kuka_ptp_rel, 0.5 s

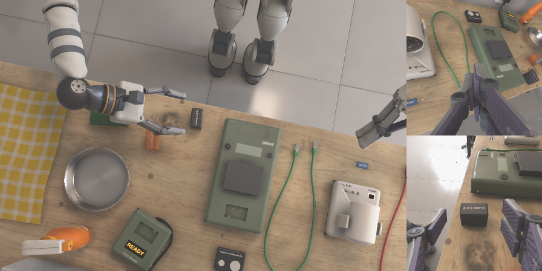R joints 107 48 94 74 147 77 -75, 467 -129 75, -10 86 -50, 99 12 0, 70. L joints 170 -10 -47 107 81 -81 99, 455 265 177, 59 -54 -60, -32 -84 44, 0. Torso joints 418. Camera 632 -33 990, -14 -3 -99, -21 98 0

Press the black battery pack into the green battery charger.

R: PTP_REL {A1 -3.62, A2 -1.51, A3 -1.15, A4 4.39, A5 -1.55, A6 -7.57, A7 -0.10}
L: GRIP(0.1)
